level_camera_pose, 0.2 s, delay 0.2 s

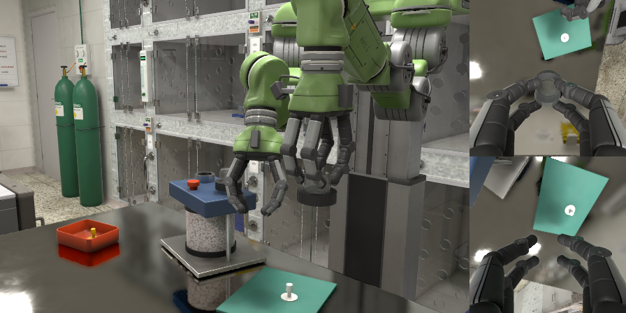R 37 241 768, -8 95 -31, 97 0 -24, 28, tips 18 -22 147, 18 22 147, -18 22 147, -18 -22 147. L 122 148 625, 0 100 1, 74 0 67, 17, tips 18 16 145, 18 -17 145, -18 -16 145, -18 15 145. Base. Camera 1315, 0 19 98, 100 0 0
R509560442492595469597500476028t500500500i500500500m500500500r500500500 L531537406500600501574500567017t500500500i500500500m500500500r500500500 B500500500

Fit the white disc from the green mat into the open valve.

R521580435495594467599500485028 L531537406500600501574500567001t500493498i502512496m502509497r502490497
